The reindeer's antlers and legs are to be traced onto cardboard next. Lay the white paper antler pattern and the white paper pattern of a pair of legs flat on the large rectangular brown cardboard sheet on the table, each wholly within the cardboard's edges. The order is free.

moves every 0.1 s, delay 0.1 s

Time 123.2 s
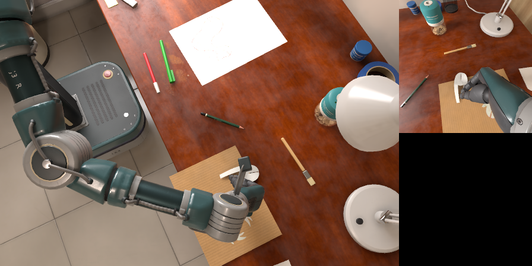C573 R516713281469581551590541489000t514541626i517553626m506544570r490541562l479539557e431651283

hold
hold
hold
hold
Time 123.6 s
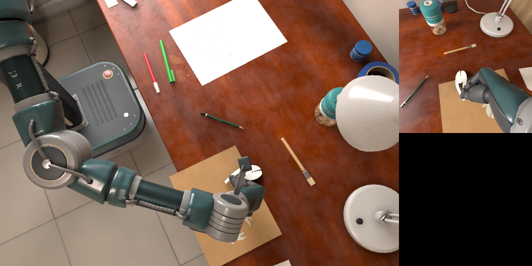C573 R516713281469581551590541489000t514541626i517553626m506544570r490541562l479539557e431651283

hold
hold
hold
hold
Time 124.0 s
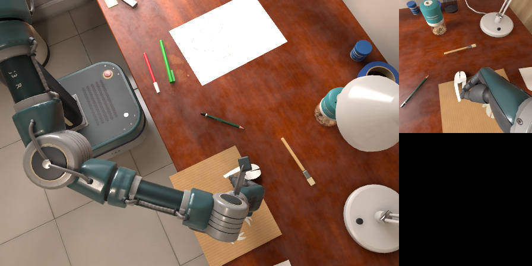C573 R516713281469581551590541489000t514541626i517553626m506544570r490541562l479539557e431651283

hold
hold
hold
hold
